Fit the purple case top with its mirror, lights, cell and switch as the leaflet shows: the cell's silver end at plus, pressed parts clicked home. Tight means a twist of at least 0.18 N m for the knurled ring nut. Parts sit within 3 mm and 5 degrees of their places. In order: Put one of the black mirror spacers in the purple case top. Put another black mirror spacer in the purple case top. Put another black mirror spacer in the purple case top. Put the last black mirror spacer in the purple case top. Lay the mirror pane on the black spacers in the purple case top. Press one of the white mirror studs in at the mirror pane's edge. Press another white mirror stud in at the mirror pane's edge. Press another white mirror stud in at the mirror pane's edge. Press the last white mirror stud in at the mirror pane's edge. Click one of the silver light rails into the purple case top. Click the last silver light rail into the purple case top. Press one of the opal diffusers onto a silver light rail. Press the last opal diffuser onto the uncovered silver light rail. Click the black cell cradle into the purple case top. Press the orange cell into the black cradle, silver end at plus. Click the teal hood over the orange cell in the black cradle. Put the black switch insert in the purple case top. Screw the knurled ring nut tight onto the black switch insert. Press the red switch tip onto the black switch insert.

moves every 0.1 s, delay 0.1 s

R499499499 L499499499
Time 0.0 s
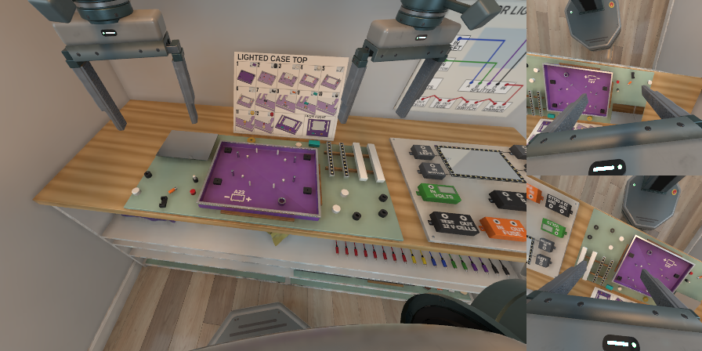C551 R560570347500600500401500485128e635516308 L448565335500600500401500485128e373512298

B502505494
B507516480
L498500499 B513530462
B518541449
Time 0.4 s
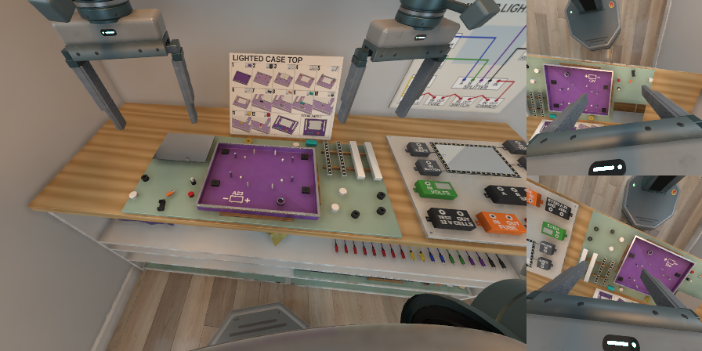C551 R560570347500600500401500485128e633516309 L447564335500600500401500485128e371512298

B521545444
B520542447
B515533457
R505500498 B509519474
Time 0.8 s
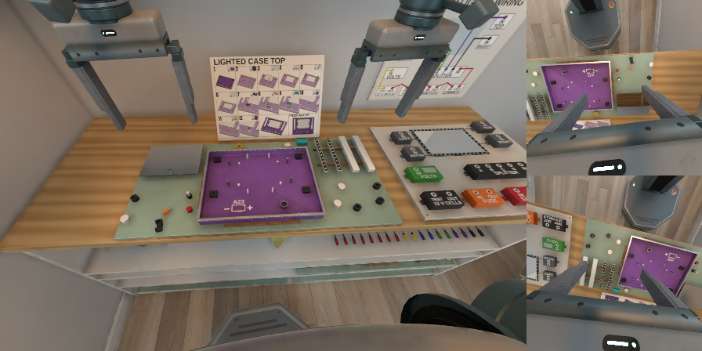C551 R560570347501600500401501485128e636516310 L448565335501600500401500485128e375512295

hold
hold
hold
hold
